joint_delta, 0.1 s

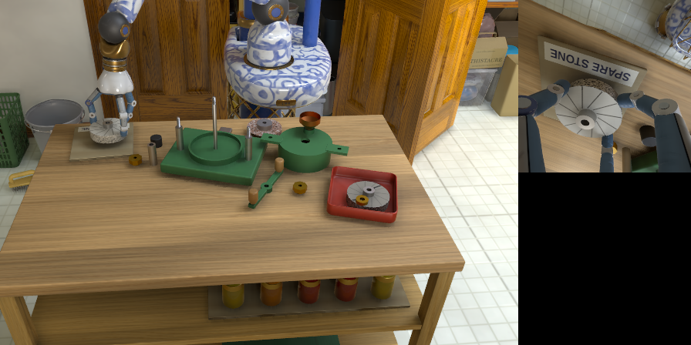R joints 78 43 32 94 -28 41 -117, 378 -439 43, 13 -10 -99, 14 99 -8, 78, tips 0 -59 146, 21 15 143, -47 33 146. Torso joints 523. Base. Camera 1600 -176 761, -80 8 -59, 8 100 2

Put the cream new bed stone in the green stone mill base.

R513442540514518545511485t500533494i492496497m531460487 B500500500
